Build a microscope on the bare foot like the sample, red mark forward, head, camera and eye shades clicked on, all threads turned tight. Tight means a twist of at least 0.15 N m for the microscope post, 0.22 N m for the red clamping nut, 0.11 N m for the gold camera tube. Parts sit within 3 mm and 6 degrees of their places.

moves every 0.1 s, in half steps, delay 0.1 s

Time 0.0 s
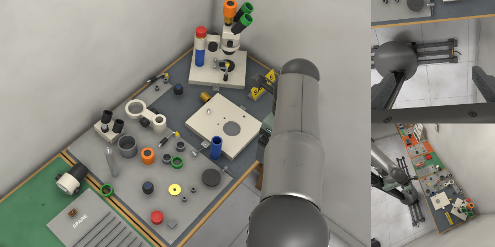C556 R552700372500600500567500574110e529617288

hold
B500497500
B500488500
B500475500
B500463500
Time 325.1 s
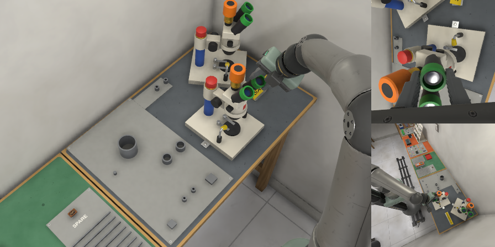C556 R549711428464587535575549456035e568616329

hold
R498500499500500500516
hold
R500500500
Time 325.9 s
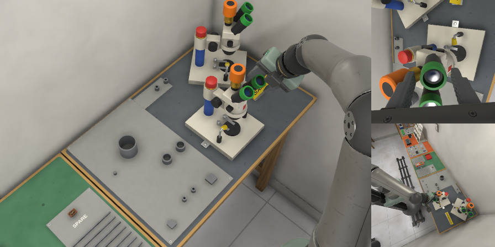C556 R549710428464586535575549456051e569615328

R523442451
R524434427
R523434415
R519442418
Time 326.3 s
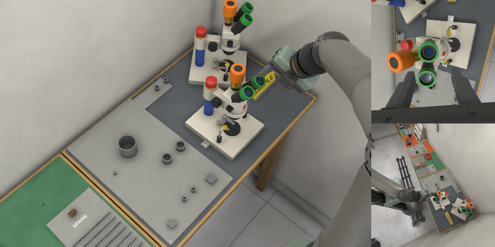C556 R554697416464586535575550456051e572613314

R515458436498500499500
R511472456
R504488479
R501496494
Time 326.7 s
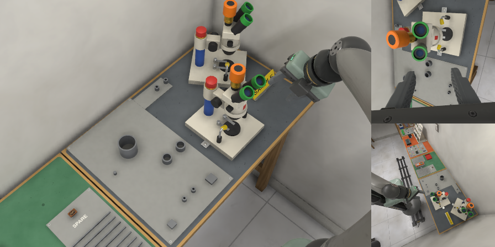C556 R556688403464586535575549456051e575612297

hold
hold
hold
hold
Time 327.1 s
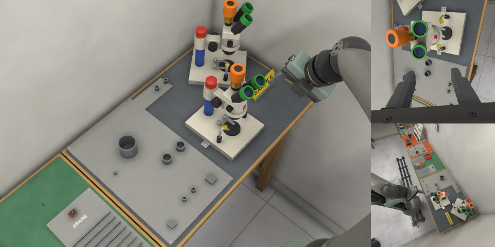C556 R556688403464587535575549455051e575612296

hold
hold
hold
hold
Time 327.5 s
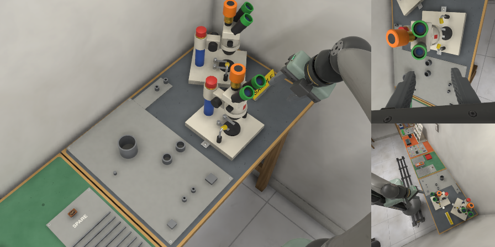C556 R556688403464587535575549455051e575612296

hold
hold
hold
hold
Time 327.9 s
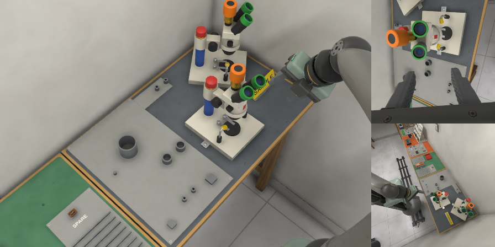C556 R556688403464587535575549455051e575612296

done
